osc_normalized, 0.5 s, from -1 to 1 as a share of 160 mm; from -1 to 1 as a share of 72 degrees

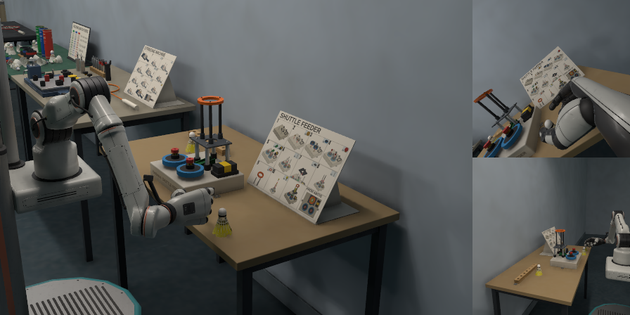R 385 -422 114, 47 86 -22, 88 -46 8, 31, tips 22 30 177, 21 103 178, 9 62 105, -14 57 94, -30 55 85. Base. Camera -409 -1990 875, 49 80 -35, 86 -52 0

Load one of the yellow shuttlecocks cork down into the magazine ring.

[0.057, 0.006, -0.191, 0.048, 0.025, -0.055, 0.54, 0.000, 0.000, 0.000, 0.000, 0.000, 0.000, 0.000, 0.000, 0.000, 0.000, 0.000, 0.000, 0.000, 0.000, 0.000, 0.000, 0.000, 0.000]
